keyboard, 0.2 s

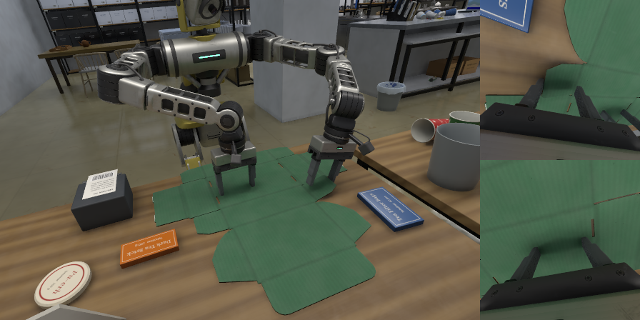R -42 433 585, 0 100 0, -94 0 -35, 81. L 189 423 576, -25 96 -9, -90 -26 -33, 60. Base. Camera 448, -4 51 86, 100 8 0

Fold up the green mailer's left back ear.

L> a5 r4 s1 x1
